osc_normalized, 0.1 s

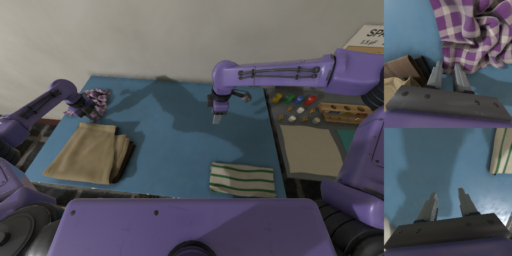R 457 -102 951, 0 0 -100, -100 0 0, 46. L 546 523 813, 4 -2 -100, 85 -53 5, 26. Base. Head 0 60. Camera 115 0 1439, 50 0 -87, 0 -100 0

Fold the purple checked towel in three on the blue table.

[0.000, 0.000, 0.000, 0.000, 0.000, 0.000, 0.02, 0.004, -0.010, 0.000, 0.000, 0.000, 0.000, 0.64, 0.000, 0.000, 0.000, 0.000, 0.000]
